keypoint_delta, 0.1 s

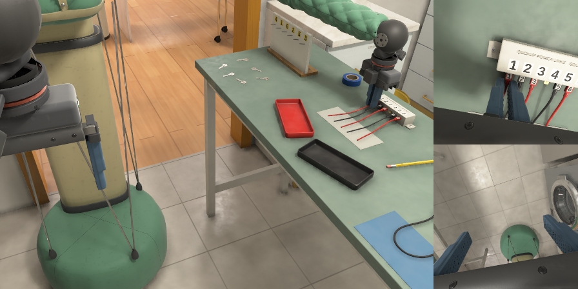R -198 328 340, 0 100 0, -94 0 -34, 110. L 470 632 1033, 0 100 0, 41 0 -91, 8. Camera 660, 0 61 79, 100 0 0

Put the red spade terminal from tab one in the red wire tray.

R500500500501500500501500500 L500500500498500508504500493
